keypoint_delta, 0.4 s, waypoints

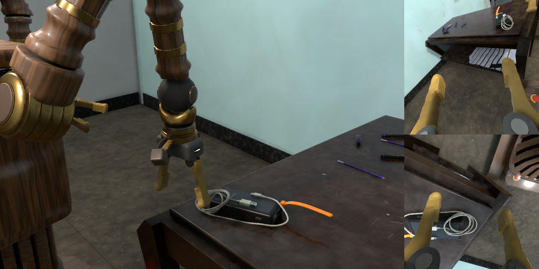R -53 435 774, 0 100 0, -77 0 63, 100. L -304 386 1113, 93 32 -18, -22 12 -97, 100. Camera 518, -1 37 93, 100 3 0

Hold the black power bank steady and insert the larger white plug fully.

R514481505480501494519501506 L532508474501500500501499500
